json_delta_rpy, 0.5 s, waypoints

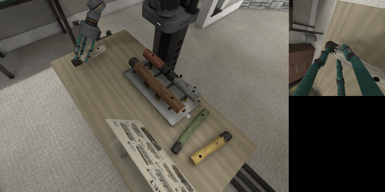R 650 -21 85, 61 8 -79, -28 -91 -31, 50. Base. Camera 774 691 714, -34 -37 -86, -78 63 4

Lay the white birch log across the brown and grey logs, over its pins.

{"arm": {"position": {"x": -0.2, "y": 0.2, "z": 82.1}, "rotation": {"roll": 0.0, "pitch": 0.1, "yaw": 0.1}, "grip": 0.32}, "base": {"forward": 0.0, "left": 0.1, "turn_left": 0.0}}
